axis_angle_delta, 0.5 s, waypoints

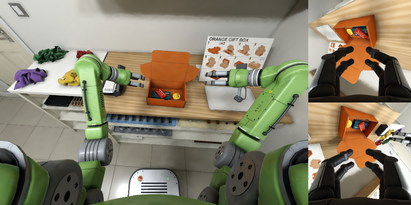R 500 -257 1161, 55 58 -60, -36 81 46, 29, tips 18 -23 147, 18 22 146, -18 22 146, -18 -23 146. L 545 79 1096, 39 -60 -70, 46 78 -41, 28, tips 18 22 147, 18 -22 146, -18 -22 147, -18 22 147. Base. Head 0 56. Camera 104 -1 1562, 56 0 -83, 0 -100 0

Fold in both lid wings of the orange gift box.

right position: 10.6 -2.0 -1.4; rotation: -0.52 0.36 0.77 24.1; gripper: 2.9; thumb: 0.0 0.0 0.0; index: 0.0 0.1 0.0; middle: 0.0 0.0 0.0; ring: 0.0 0.0 0.0
left position: 9.5 2.4 4.4; rotation: 0.31 0.11 -0.94 20.4; thumb: 0.0 0.0 0.0; index: 0.0 0.0 0.1; middle: 0.0 0.0 0.0; ring: 0.0 0.0 0.1
base: 0.0 0.0 0.0
head: -0.1 0.0
